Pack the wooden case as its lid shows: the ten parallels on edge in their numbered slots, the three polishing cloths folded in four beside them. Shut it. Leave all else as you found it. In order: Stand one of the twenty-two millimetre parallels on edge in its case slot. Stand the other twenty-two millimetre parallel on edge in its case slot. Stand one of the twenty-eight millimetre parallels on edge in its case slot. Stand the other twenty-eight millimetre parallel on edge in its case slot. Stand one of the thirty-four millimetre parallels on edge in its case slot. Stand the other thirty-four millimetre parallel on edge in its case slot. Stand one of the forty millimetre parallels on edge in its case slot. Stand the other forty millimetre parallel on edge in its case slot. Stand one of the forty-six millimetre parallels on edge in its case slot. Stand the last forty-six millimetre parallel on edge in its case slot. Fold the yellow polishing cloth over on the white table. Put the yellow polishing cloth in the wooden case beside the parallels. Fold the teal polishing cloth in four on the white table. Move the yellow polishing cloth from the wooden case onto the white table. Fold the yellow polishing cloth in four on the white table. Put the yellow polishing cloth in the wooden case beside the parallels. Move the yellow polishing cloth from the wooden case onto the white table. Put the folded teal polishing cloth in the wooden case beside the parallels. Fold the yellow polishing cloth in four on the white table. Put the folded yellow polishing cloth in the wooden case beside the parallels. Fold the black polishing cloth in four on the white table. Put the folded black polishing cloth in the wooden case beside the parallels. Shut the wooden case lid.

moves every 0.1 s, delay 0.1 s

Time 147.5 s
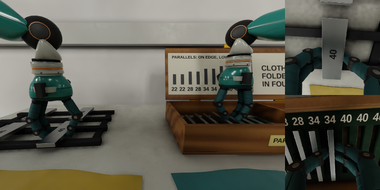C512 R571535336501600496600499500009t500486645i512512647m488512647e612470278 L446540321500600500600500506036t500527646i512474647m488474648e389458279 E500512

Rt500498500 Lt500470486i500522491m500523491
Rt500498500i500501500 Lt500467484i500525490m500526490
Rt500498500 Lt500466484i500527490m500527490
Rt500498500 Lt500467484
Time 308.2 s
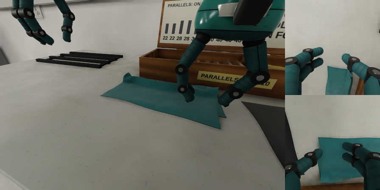C529 R528526294498600501407498536037t500472645i512527647m488527646e596463262 L445505326500600500536500593036t500527646i512474647m488474646e384431286 E522530

R499514500
R500510500
R500507500
R500506500
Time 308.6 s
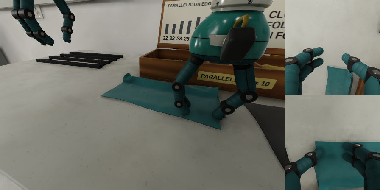C530 R531532291498600501408498538037t500472645i512527647m488527646e598466257 L449505325500600500538500592036t500527646i512474647m488474646e388431286 E522530

R500504500
R500502500
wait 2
Rt500505500i500494500m500496500 L500500501
hold
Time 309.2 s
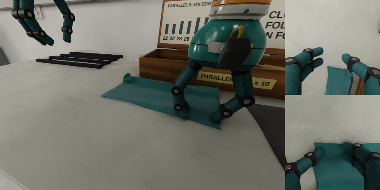C530 R531534291498600501408498538037t500472645i512527647m488527646e598467257 L450505325500600500538500592036t500527646i512474647m488474646e388431286 E522530

Rm500496500
Rt500505500i500494499m500496500
Rt500505500i500494499m500496500
Ri500495500m500496500
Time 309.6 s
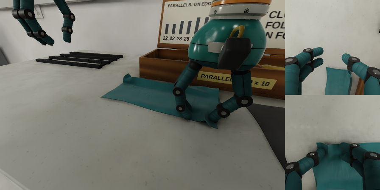C530 R531534291498600501408498538028t500477645i512521647m488523646e598467257 L449505325500600500538500592036t500527646i512474647m488474646e388431286 E522530

Rt500505500i500496500m500496500
Rt500505500i500496500m500496500
Ri500495500
Rt500505500m500496500
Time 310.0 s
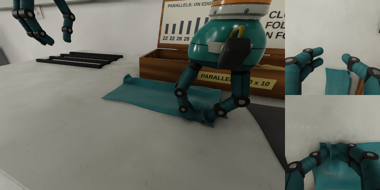C530 R531534291498600501408498538017t500482645i512515646m488518646e598467257 L449505325500600500538500592036t500527646i512474647m488474646e388431286 E522530

Rt500504500i500496500
Rt500504500i500495500m500496501
Rt500504500i500495500
Rt500505500i500495500m500496500
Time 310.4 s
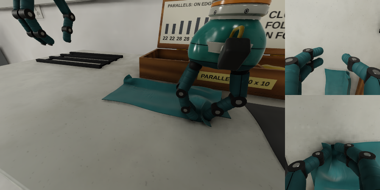C530 R531534291498600501408498538008t500487645i512511647m488515646e598467257 L449505325500600500538500592036t500527646i512474647m488474646e388431286 E522530

Rt500505500i500495500m500495500
R501502500t500505500i500495500
Rt500505500i500494500m500496501
Rt500506499i500493499m500495500
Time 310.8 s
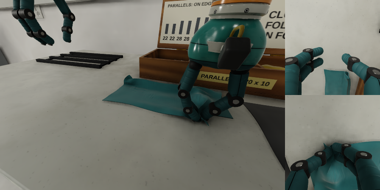C530 R531534291498600501408498538001t500491646i512507647m488511647e598467257 L450505325500600500538500592036t500527646i512474647m488474646e388431286 E522530

Rt500501499i500498499m500494500
Rm500493499
L500500500
Rm500494499
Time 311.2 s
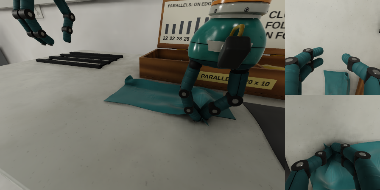C530 R531534291498600501408498538000t500491646i512506647m488506647e598467257 L449505325500600500538500592036t500527646i512474647m488474646e388431286 E522530

Rt500504498i500496498m500498499
Rt500507497i500494498m500496498
Rt500510496i500493497m500495497
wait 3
R501501500
R501499500
R501495500
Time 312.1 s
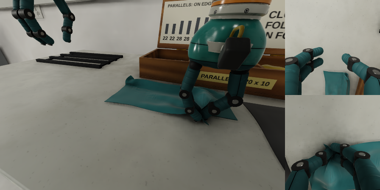C530 R531534291498600501408498538000t500492645i512504647m488505646e598467257 L449505325500600500538500592036t500527646i512474647m488474646e388431286 E522530

R500491501
R500488501
R500487501
R501488501
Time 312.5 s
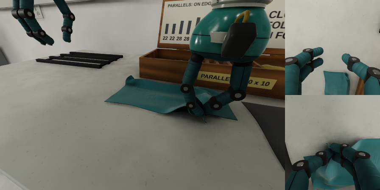C530 R531530291498600501408498538000t500492645i512504647m488505646e598466257 L449505325500600500538500592036t500527646i512474647m488474646e388431286 E522530

R501490501
R500493500
R500496500
hold
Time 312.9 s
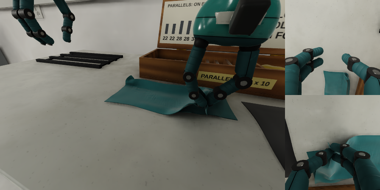C530 R531526292498600501408498538000t500492645i512504647m488505646e599463257 L449505325500600500538500592036t500527646i512474647m488474646e388431286 E522530

hold
hold
R500499501
R501498501
R502496503
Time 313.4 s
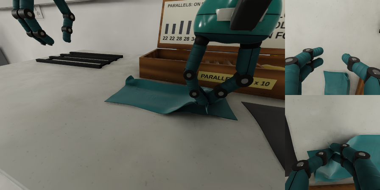C530 R531525292498600501408498538000t500492645i512504647m488505646e599463257 L449505325500600500538500592036t500527646i512474647m488474646e388431286 E522530

R504494504
R506492505
R506492506
R507496507
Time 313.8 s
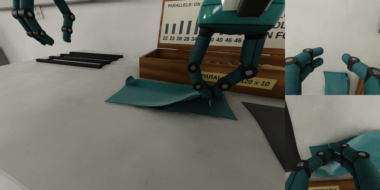C530 R534522294498600501408498538000t500492645i512504647m488505646e599461257 L449505325500600500538500592036t500527646i512474647m488474646e388431286 E522530

R507500507
R508504507
R508506507
R507508507
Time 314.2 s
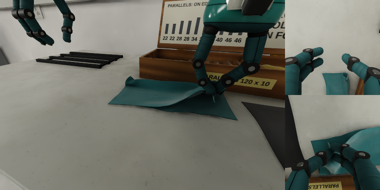C530 R537523297498600501408498538000t500492645i512504647m488505646e600461256 L449505325500600500538500592036t500527646i512474647m488474646e388431286 E522530

R505509505
R502510502
R501511500e501503499
R500511499e501503499
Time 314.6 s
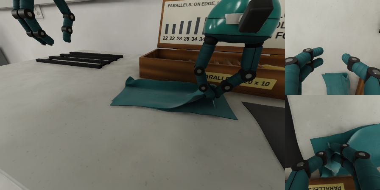C530 R539527298498600501408498538000t500492645i512504647m488505646e601464256 L449505325500600500538500592036t500527646i512474647m488474646e388431286 E522530

R500509499e501504499
R500507498e501504500
R500504499e501502500
Re501500500
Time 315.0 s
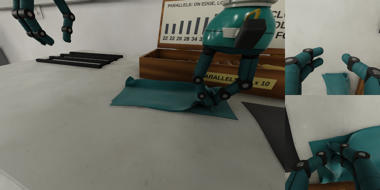C530 R539531298498600501408498538000t500492645i512504647m488505646e601465255 L449505325500600500538500592036t500527646i512474647m488474646e388431286 E522530

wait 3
Rt500507497
Rt500503498i500499499m500499499
Rt500494500i500508500m500507500
Rt500488500i500514500m500513500
